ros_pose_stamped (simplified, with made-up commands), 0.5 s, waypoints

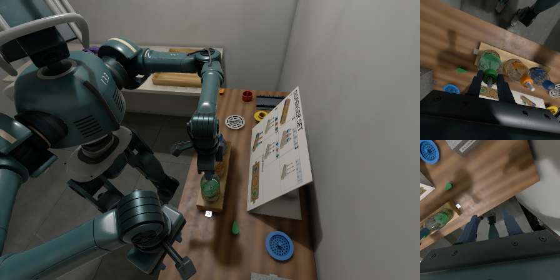R 500 -238 1105, 0 1 -100, -8 -100 -1, 52. L 473 20 1042, 0 0 -100, -37 93 0, 30. Base. Camera 661 -300 1624, -31 57 -76, 90 43 -5
right_pose: {position: {x: 0.4998, y: -0.2383, z: 1.1046}, orientation: {x: -0.999, y: 0.039, z: -0.001, w: 0.004}}
right_gripper: {position: 0.0523}
left_pose: {position: {x: 0.4727, y: 0.0198, z: 1.0419}, orientation: {x: 0.189, y: -0.982, z: -0.001, w: 0.001}}
left_gripper: {position: 0.0305}
base: {forward: 0.0000, left: 0.0000, turn_left: 0.000}

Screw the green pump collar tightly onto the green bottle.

right_pose: {position: {x: 0.4997, y: -0.2382, z: 1.1044}, orientation: {x: -0.999, y: 0.039, z: -0.001, w: 0.004}}
left_pose: {position: {x: 0.4723, y: 0.0210, z: 1.0405}, orientation: {x: -0.362, y: -0.932, z: -0.006, w: 0.001}}
left_gripper: {position: 0.0273}
base: {forward: -0.0001, left: -0.0001, turn_left: 0.000}
